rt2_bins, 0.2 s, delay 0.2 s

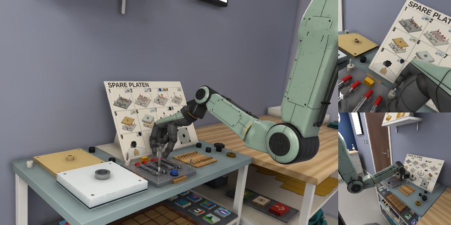R 570 33 34, 0 21 -98, 98 17 4, 17, tips 19 30 148, 21 80 150, 8 53 86, -13 49 79. Base. Camera -191 691 377, 73 -66 -19, -65 -75 9

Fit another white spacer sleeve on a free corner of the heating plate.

0 128 128 128 128 128 128 225 128 128 128 128 128 128 128 127 129 128 128 128 128 128 128
